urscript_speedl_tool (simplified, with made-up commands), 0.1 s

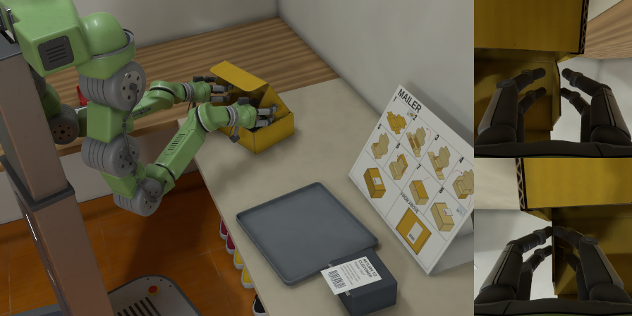R 2 1016 1618, 75 33 57, -60 -2 80, 0, tips 18 -6 145, 18 6 146, -18 7 146, -18 -5 146. L -140 1014 1779, 72 33 61, -65 2 76, 25, tips 19 21 146, 18 -20 146, -18 -19 146, -18 20 146. Base. Camera 1134, -6 59 81, 99 10 0

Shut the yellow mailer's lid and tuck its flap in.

right: speedl(in_tool([0.000, 0.000, 0.000, 0.00, 0.00, 0.00]), a=5)
right: rq_move(255)
right: set_thumb([0.000, 0.000, 0.000])
right: set_index([0.000, 0.000, 0.000])
right: set_middle([0.000, 0.000, 0.000])
right: set_ring([0.000, 0.000, 0.000])
left: speedl(in_tool([0.053, 0.009, -0.180, 0.00, 0.00, 0.00]), a=5)
left: rq_move(205)
left: set_thumb([0.000, 0.000, 0.000])
left: set_index([0.000, 0.000, 0.000])
left: set_middle([0.000, 0.000, 0.000])
left: set_ring([0.000, 0.000, 0.000])
set_base([0.000, 0.000, 0.00])
